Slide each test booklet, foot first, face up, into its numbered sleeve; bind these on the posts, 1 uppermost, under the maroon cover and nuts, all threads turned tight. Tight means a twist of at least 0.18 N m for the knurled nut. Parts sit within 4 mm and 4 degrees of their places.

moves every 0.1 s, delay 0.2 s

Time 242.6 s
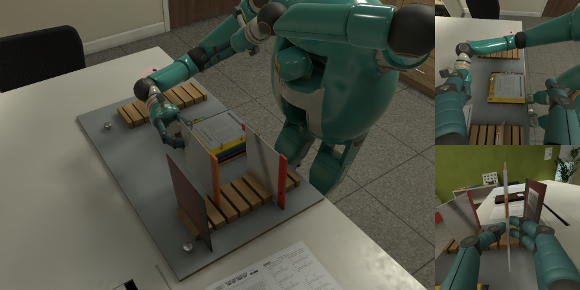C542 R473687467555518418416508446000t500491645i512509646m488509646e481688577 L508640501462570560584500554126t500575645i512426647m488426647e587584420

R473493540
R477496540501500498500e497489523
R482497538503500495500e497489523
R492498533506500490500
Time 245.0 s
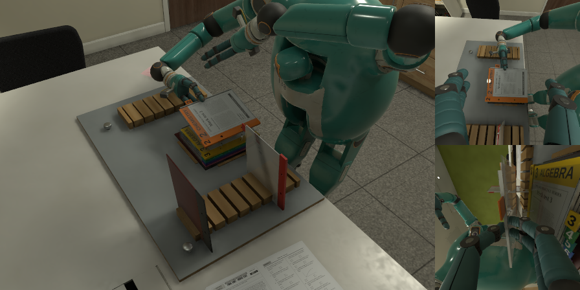C542 R484703531567504426499600504000t500491645i512508646m488508645e496679625 L508640501462570560584500554126t500575645i512426647m488426647e587584420

R500501500
hold
hold
hold
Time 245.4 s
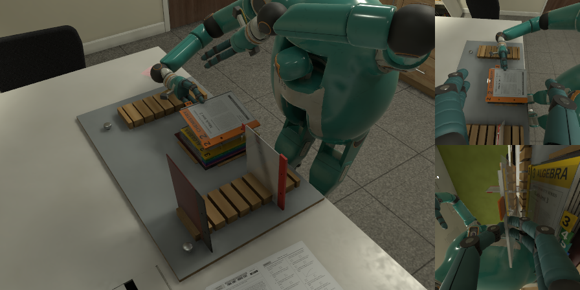C542 R484704531567504426499600504000t500491645i512508646m488508645e496680625 L508640501462570560584500554126t500575645i512426647m488426647e587584420

R501501499500500499500
R501504499
R500507500500501499500
R500509500
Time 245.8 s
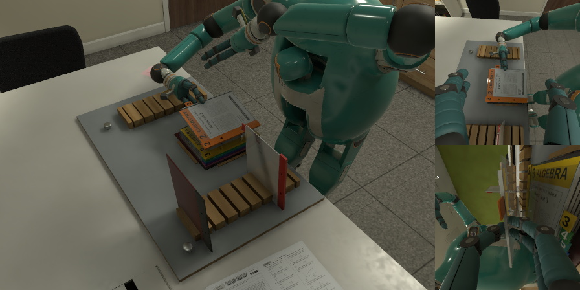C542 R484704531567504426499600504000t500491645i512508646m488508645e496680625 L508640501462570560584500554126t500575645i512426647m488426647e587584420

R500510500
R500510499500500499500
R500508499
R500506500500500500500
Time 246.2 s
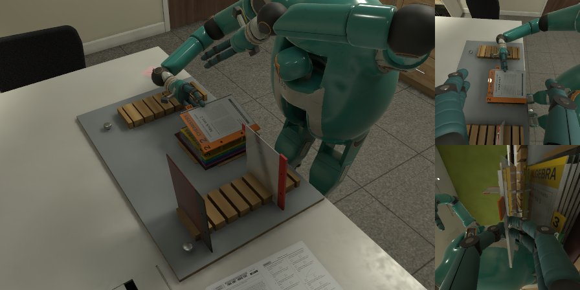C542 R484708531567503426500600505000t500491645i512508646m488508645e497682624 L508640501462570560584500554126t500575645i512426647m488426647e587584420

hold
R500501500
hold
hold
